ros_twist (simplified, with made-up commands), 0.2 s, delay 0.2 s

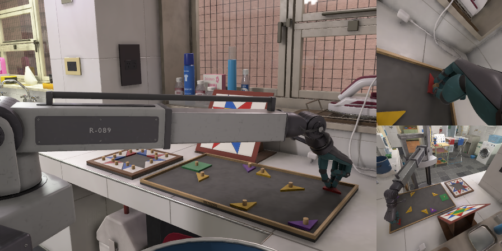R 686 -611 898, 0 0 -100, 77 -64 0, 4, tips 16 39 121, 24 62 123, 6 54 122, -8 31 74, -18 31 66. Base. Camera -388 -659 1307, 87 44 -21, 44 -90 -3

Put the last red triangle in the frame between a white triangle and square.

twist: {linear: {x: -0.003, y: 0.019, z: 0.090}, angular: {x: 0.00, y: 0.00, z: 0.00}}
gripper: {position: 0.000}
thumb: {thumb_x: 0.000, thumb_y: 0.000, thumb_z: 0.000}
index: {index_x: 0.000, index_y: 0.000, index_z: 0.000}
middle: {middle_x: 0.000, middle_y: 0.000, middle_z: 0.000}
ring: {ring_x: 0.000, ring_y: 0.000, ring_z: 0.000}
little: {little_x: 0.000, little_y: 0.000, little_z: 0.000}
cmd_vel: {linear: {x: 0.000, y: 0.000}, angular: {z: 0.00}}
